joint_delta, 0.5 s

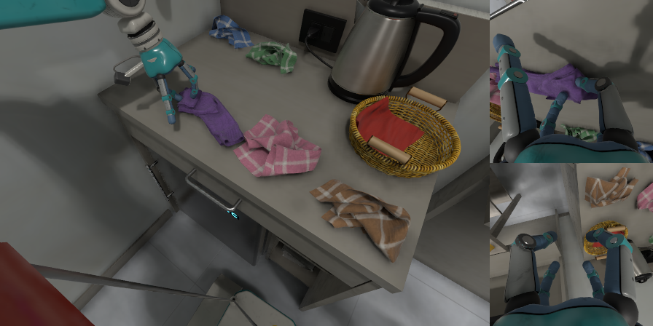R joints 26 42 -41 134 36 -101 36, 359 -199 334, 33 8 -94, 82 48 33, 59, tips 0 -36 123, 37 0 123, 0 36 123, -37 0 123. L joints 17 44 -23 75 65 -68 -59, 446 390 161, 14 -31 -94, -40 85 -34, 22, tips 0 18 123, 92 0 112, 0 -18 123, -92 0 112. Torso joints 561. Base. Head 31 54. Camera 138 38 514, 50 30 -81, 52 -85 0

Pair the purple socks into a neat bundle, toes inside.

R500500500500500500500501t500500500i500500500m500500500r500500500 L492490523483553516441501t500500500i504500496m500500500r496500496 B500500500
